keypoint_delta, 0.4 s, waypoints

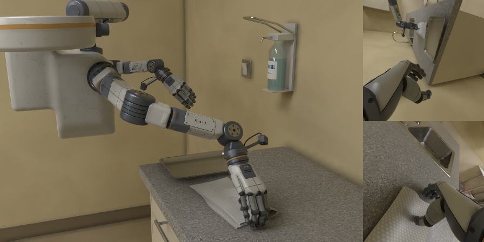R 182 513 955, -2 100 4, 43 4 -90, 66, tips 15 6 124, 21 87 125, 4 87 125, -12 87 122, -27 88 109. L 21 362 1644, 66 74 12, -18 0 98, 41, tips 15 -19 124, 21 -75 125, 4 -75 126, -12 -75 122, -27 -77 109. Camera 532, 0 26 97, 100 1 0

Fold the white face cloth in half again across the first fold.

R501504499499499498495501507t500502500i500500500m500500500r500500500l500501500 L500500500501500495499500504t500501500i500499500m500500500l500500500
